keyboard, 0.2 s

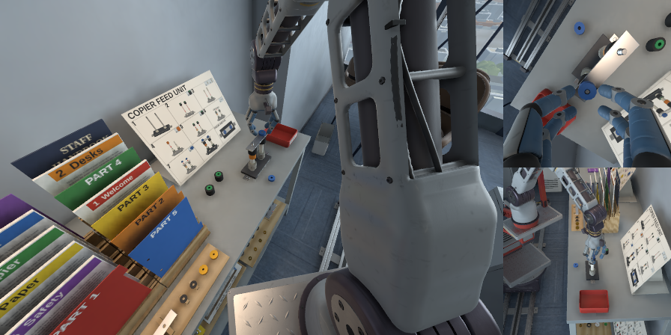R 37 421 592, -1 100 1, -98 0 -19, 34, tips 18 -25 147, 18 25 146, -18 25 147, -18 -25 146. Head -9 47. Camera 574, 0 73 68, 100 0 0

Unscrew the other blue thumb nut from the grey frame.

> d8 s1 k1 e25 x1
